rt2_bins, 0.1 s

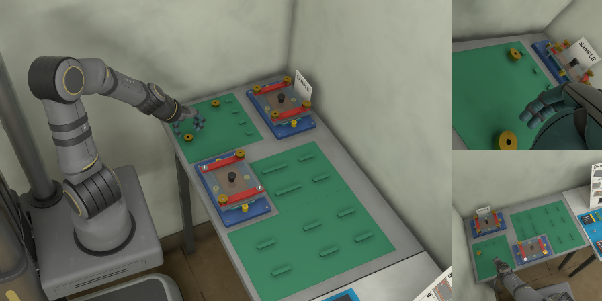R 349 246 840, 0 0 -100, 97 24 0, 40, tips 13 13 104, 17 65 105, 3 66 105. Base. Camera 89 -765 1923, 23 62 -75, 94 -35 0

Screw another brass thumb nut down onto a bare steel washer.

0 128 128 124 128 129 129 127 128 128 128 128 128 128 128 128 128 128 128 128
